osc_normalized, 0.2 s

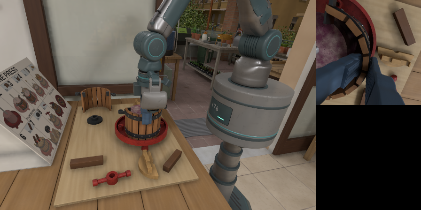R 553 82 144, 0 0 -100, 14 99 0, 11. Base. Camera 730 584 466, -35 -82 -44, -93 36 7

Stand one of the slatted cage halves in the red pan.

[-0.004, -0.030, -0.007, 0.000, 0.000, 0.000, 0.85, 0.000, 0.000, 0.000]
